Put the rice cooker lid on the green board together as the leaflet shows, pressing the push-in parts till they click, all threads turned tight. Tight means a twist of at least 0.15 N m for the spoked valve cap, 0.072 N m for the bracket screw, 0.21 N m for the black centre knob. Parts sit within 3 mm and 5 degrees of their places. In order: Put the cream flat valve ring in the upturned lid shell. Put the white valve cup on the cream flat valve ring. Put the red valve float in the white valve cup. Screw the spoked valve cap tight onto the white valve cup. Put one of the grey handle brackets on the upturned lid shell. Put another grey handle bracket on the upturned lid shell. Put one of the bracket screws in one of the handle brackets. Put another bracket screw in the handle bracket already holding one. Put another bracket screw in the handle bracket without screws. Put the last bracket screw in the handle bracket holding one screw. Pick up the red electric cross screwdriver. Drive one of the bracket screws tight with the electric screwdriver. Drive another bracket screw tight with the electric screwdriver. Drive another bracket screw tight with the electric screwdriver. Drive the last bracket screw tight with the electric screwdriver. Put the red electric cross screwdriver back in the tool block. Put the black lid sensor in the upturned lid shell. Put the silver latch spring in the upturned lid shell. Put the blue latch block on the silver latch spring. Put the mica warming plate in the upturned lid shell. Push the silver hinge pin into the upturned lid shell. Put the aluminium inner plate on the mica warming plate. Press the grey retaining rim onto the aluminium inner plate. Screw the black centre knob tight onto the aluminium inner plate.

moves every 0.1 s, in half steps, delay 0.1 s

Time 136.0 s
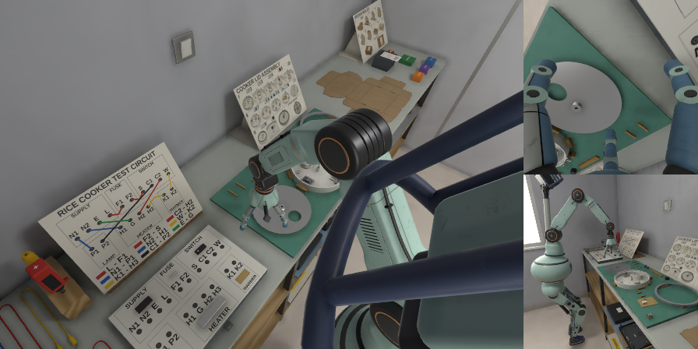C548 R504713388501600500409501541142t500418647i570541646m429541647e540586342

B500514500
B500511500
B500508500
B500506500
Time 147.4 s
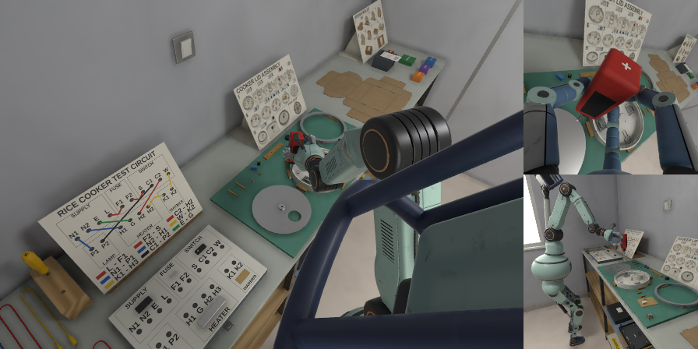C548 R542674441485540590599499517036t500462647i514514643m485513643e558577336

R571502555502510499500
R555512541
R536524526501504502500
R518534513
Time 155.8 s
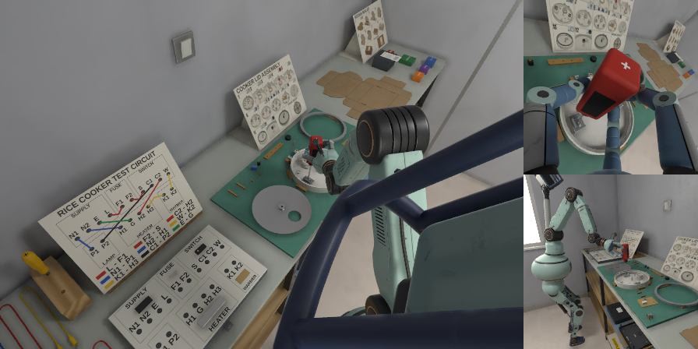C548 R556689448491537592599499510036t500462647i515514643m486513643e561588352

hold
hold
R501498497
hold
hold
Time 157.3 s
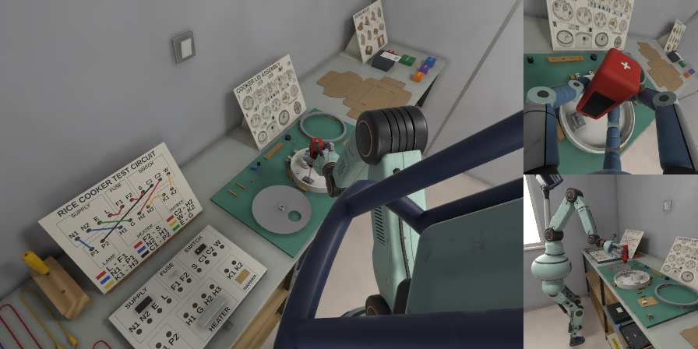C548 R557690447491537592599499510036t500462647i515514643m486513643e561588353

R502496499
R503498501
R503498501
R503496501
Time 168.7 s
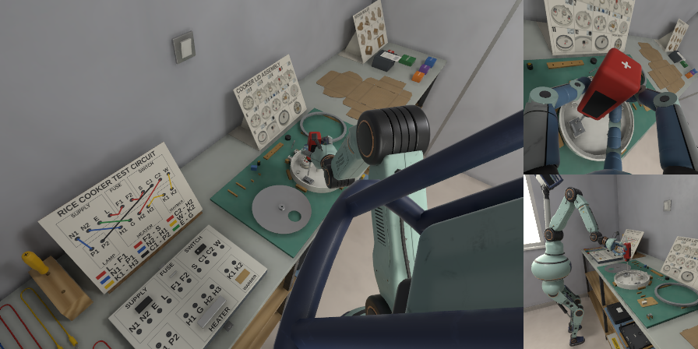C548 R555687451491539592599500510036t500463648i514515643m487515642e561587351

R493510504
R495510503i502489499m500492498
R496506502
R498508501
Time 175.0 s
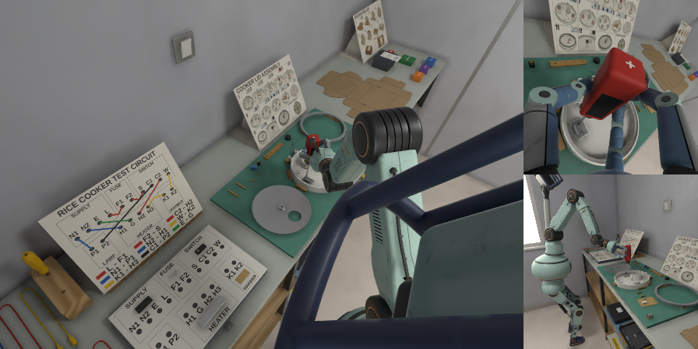C548 R553691452487538591599500514037t500465646i516518644m489518643e561590355

R503502501499488498500
R504502503499486498500
R503502501499486498500t500515496i494491495m500486496
R501502502500486500500i496492497m500488497
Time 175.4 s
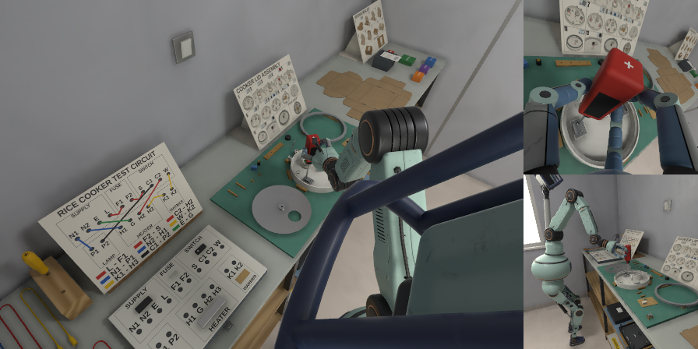C548 R553691452477539589597499525036t500464647i514517643m488516642e564590355

R501500502500488500500i497493497
R501496502500492500500t500517495i496492497m501489497
R501490502500496500500t500518495m503488497
R500484500500498500500t500519495i495491497m504488496
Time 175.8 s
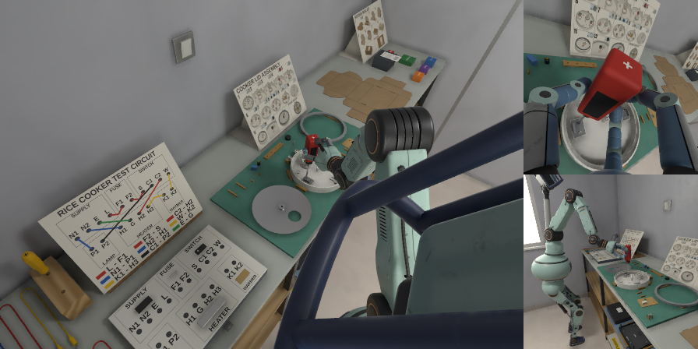C548 R553690453471539587595499532036t500464647i513517642m487516642e566590356

R500482500i496491497
R502488499i497491497
Rt500518494i498491497m504489496
Rt500517495i499492498m504490497
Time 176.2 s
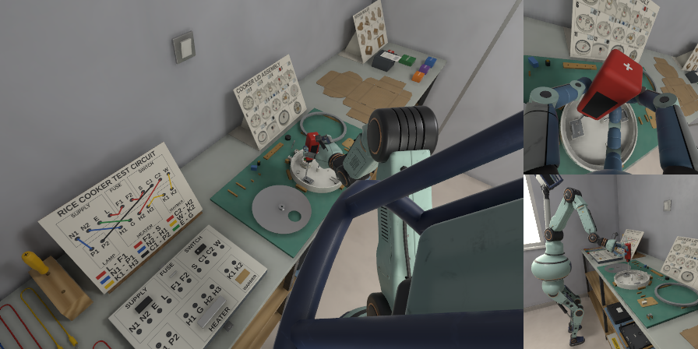C548 R554688453471539587595499532036t500464648i513516642m487515642e567588354

Ri500492499m503490497
R499496498i501492499m503491497
R499486498
R501476502
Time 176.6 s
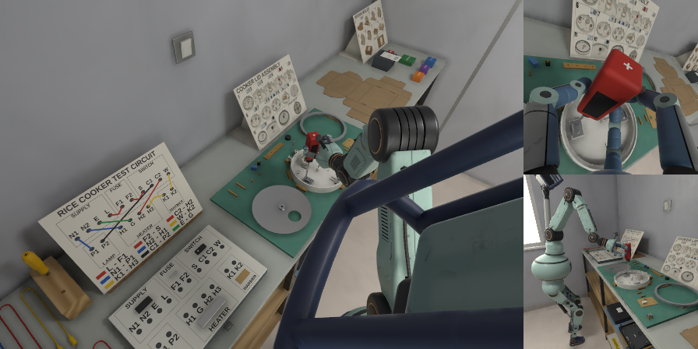C548 R553687453471539587595499532036t500464647i513516642m487516642e567588353

R510468511500502500500
R519464524500504500500
R535476542501508502500
R552490561501514502500
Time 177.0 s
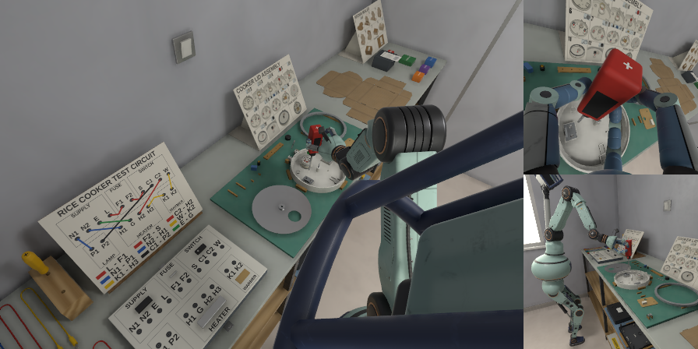C548 R559681460474539589596500528036t500464647i514516643m487516642e568586352

R560498573501516502500
R562498576501516502500
R559498571501514502500
R555500564503514501500
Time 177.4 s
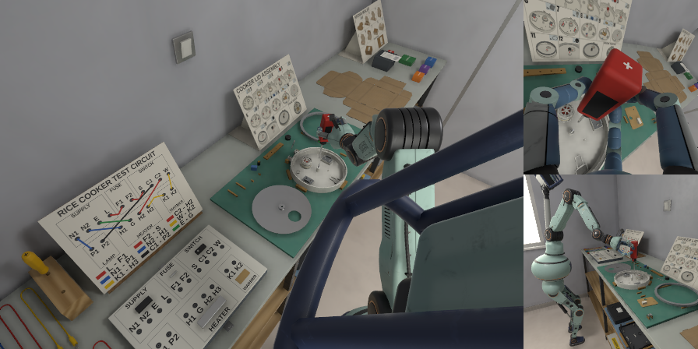C548 R571681474483539591598501519036t500464647i514516643m487516642e573593359

R544510549503512501500
R525522530i501491499m503492498
R512526514502504499500
R506524503
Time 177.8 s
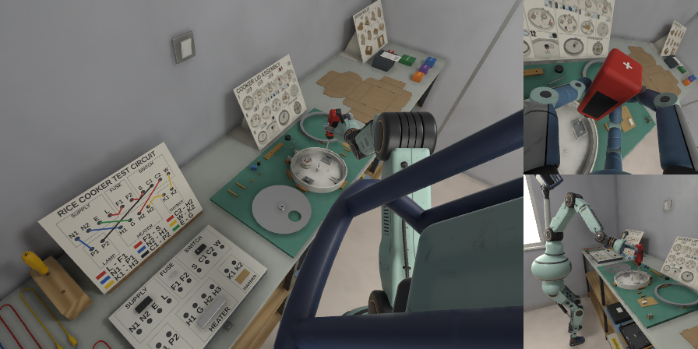C548 R578686482488538592599501512036t500464647i514516643m487516642e575599365

R502514499
hold
hold
R497506499
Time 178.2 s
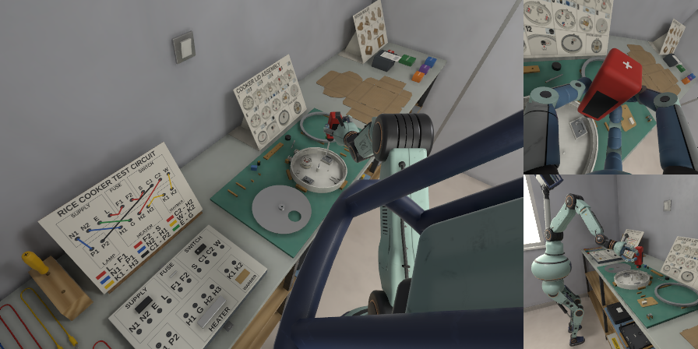C548 R578687482488537592599501512036t500464647i514516643m487516642e575600365

R496514500
R496514500
R498510501
R498508501
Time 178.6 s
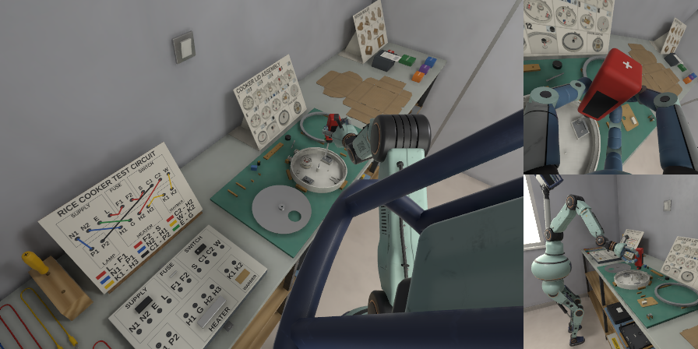C548 R577690483488537592599501512036t500464647i514516643m488516642e575602367

R499508498
R499512498
R500516500
R500516500i498492498m497492500
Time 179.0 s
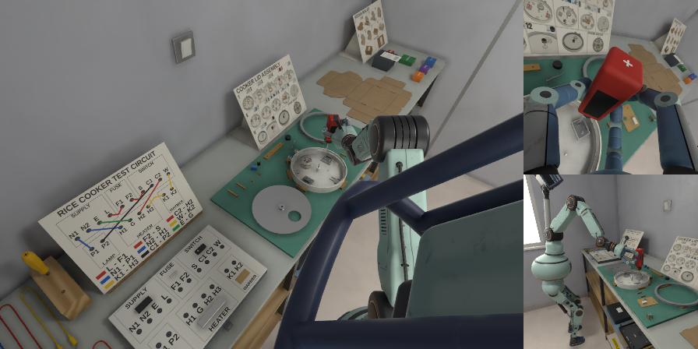C548 R577691483488536592599501512036t500464647i516516643m489516641e575603368

hold
R502514499497500499500
hold
hold
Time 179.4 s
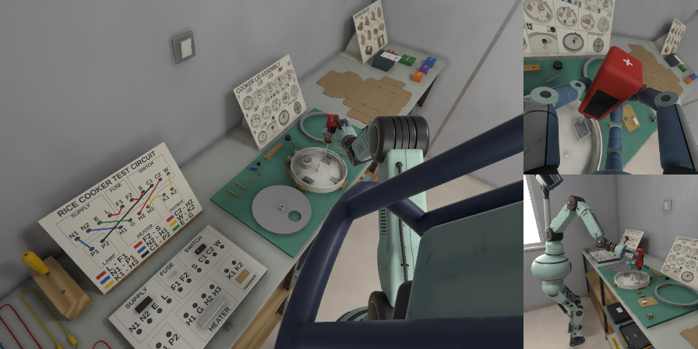C548 R577691483488536592599501512036t500464647i516516643m489516641e575603368

hold
hold
hold
hold
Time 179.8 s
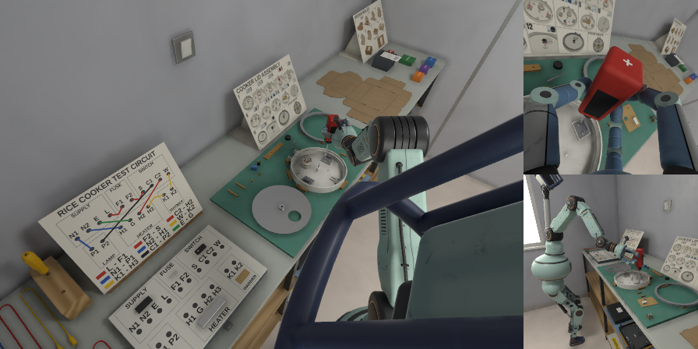C548 R577691483488536592599501512037t500464647i516516643m489516641e575603368

hold
hold
hold
hold
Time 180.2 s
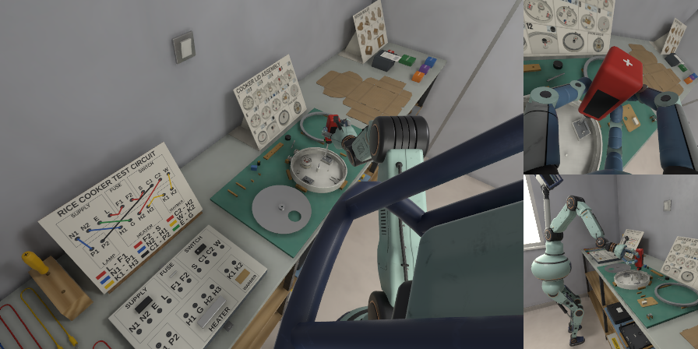C548 R577691483488536592599501512037t500464647i516516643m489516641e575603368

hold
R500514500
hold
hold
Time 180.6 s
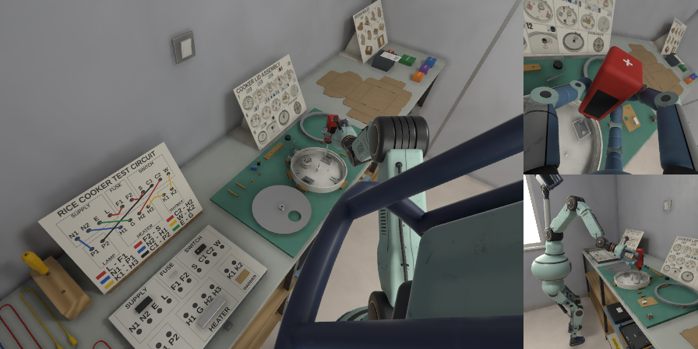C548 R577691483488536592599501512037t500464647i516516643m489516641e575603368

hold
hold
hold
hold
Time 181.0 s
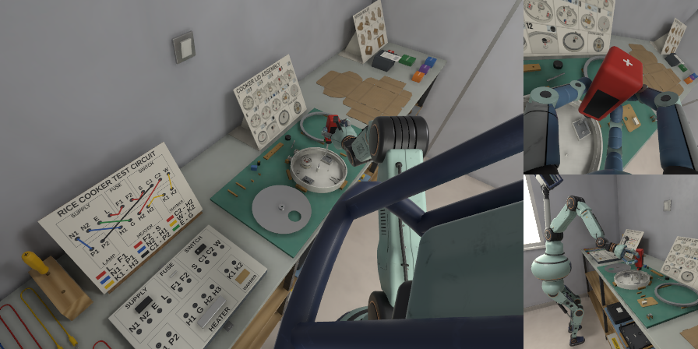C548 R577691483488536592599501512037t500464647i516516643m489516641e575603368

hold
R502512499
hold
hold
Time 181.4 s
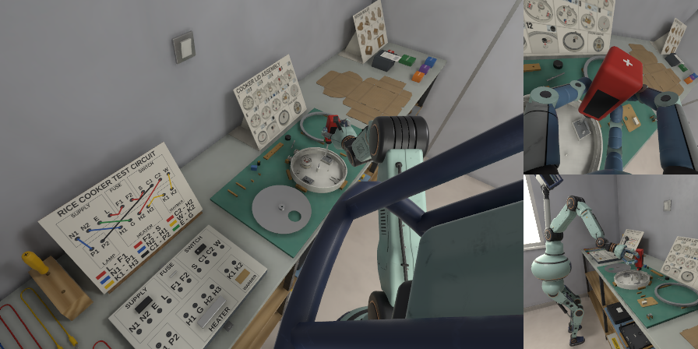C548 R577691482488536592599501512037t500464647i516516643m489516641e575603368

hold
hold
Ri497493498
R500512500
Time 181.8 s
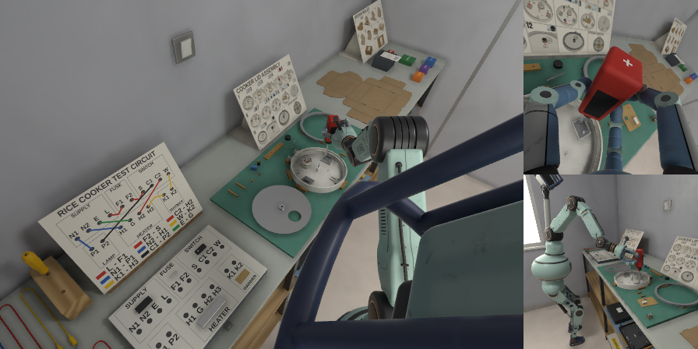C548 R577691482488536592599501512037t500464647i516516643m489516641e575603368

hold
hold
hold
hold
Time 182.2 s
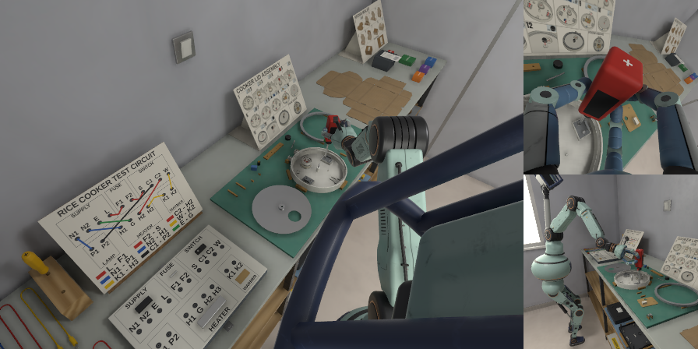C548 R577692483488536592599501512037t500464647i516516643m489516641e575603368

hold
R502512499
Rt500515496i495492497m498489499
hold
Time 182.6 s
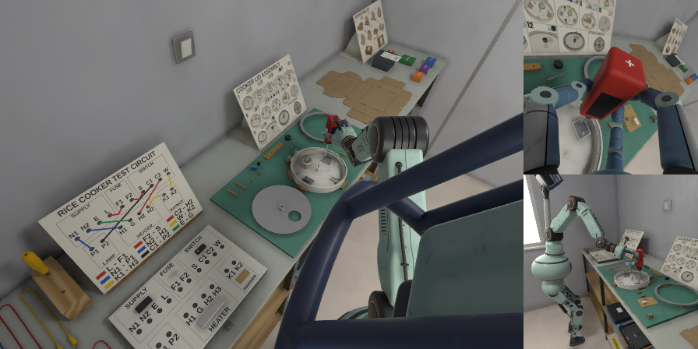C548 R577692483487536592599501514039t500466646i518518645m489520643e575604368

Rt500512497i493490495m496486498
hold
Ri495491496
hold
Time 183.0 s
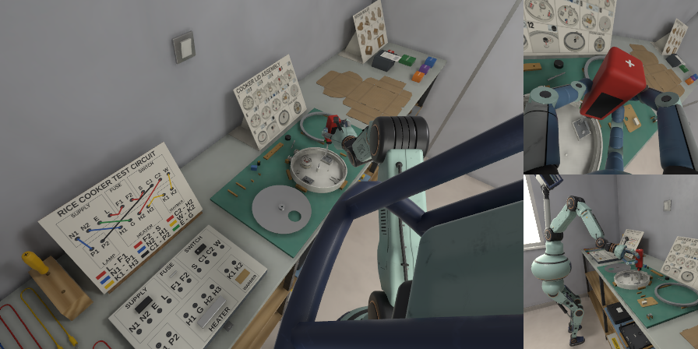C548 R577692483487536592599501514038t500466646i517518644m489519643e575604368

Rt500513497i493491496m498486498
Rt500514496i491491494m500485496
R502512499t500515496i489490493m501483495
hold
Rt500516496i489490493m501483495
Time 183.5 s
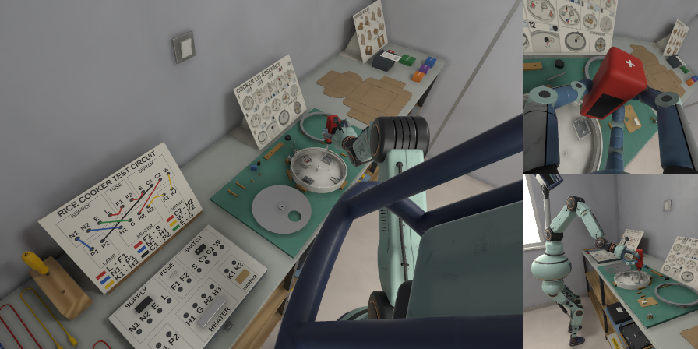C548 R577692482486536592599501515038t500466646i517518644m490519642e575604368

Ri488489493m502483495
Rt500517496m502482494
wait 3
Rt500516496i488491493m501482495
hold
hold
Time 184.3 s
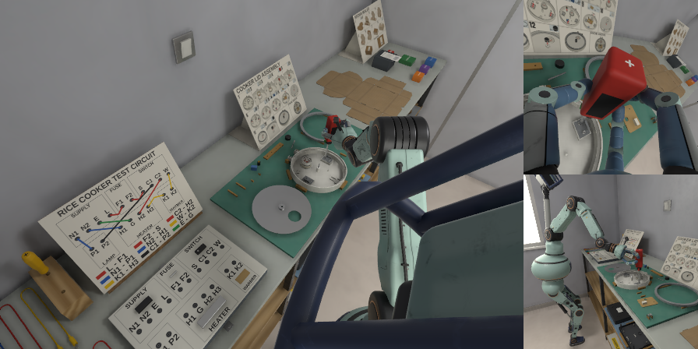C548 R577692482486536592599501514037t500465646i516518644m490519642e575604368

R503508501497502499500
R503506501497498499500
R504504503497494499500
R504502503497490499500i491491494
